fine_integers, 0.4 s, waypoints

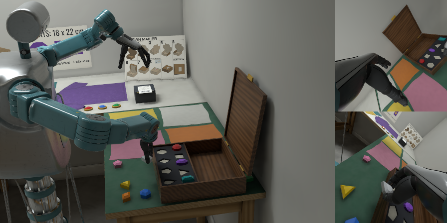R 443 -178 111, 0 0 -100, 25 97 0, 24, tips 15 26 124, 21 65 126, 4 65 125. L 460 119 395, 0 0 -100, -97 24 0, 96, tips 15 12 123, 21 -106 124, 4 -106 125. Base. Camera 233 -1500 899, 20 89 -41, 97 -24 -5
44289,-17802,11074,-3911,-31170,-20,2386,1486,2591,12423,2100,6497,12591,449,6457,12528,45974,11925,39531,-19306,24770,-52,9600,1522,1196,12311,2115,-10566,12424,410,-10620,12529,0,0,0

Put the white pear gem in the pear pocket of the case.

44870,-19052,11040,-8392,-30290,-26,888,1586,3699,12163,2052,5669,12380,467,6157,12426,45973,11926,39530,-19426,24688,-41,9600,1523,1196,12311,2115,-10566,12424,410,-10620,12529,19,-9,1
